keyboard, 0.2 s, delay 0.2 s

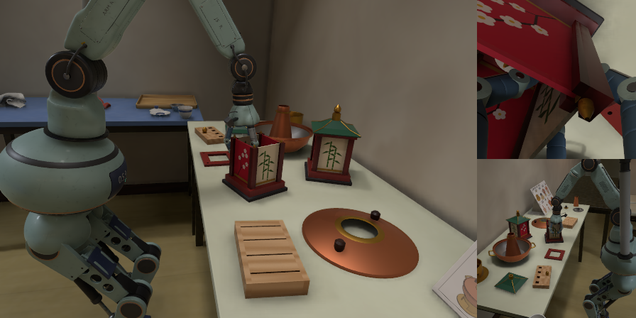R 33 316 840, 8 100 -4, -54 8 84, 33, tips 0 -25 147, 21 12 146, -21 12 146. Base. Camera 411, 2 37 93, 100 -5 0

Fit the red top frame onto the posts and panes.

> a12 r28 w11 l3 z14
